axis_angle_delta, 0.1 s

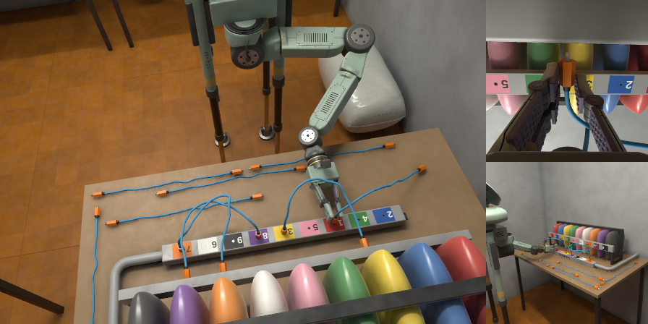R 794 154 86, 99 4 -10, -4 100 -2, 17. Base. Camera 1200 -120 1078, -53 4 -85, 16 99 -5

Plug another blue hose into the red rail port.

position: 0.1 0.2 -0.1; rotation: -0.64 0.49 0.60 0.3; gripper: 0.0
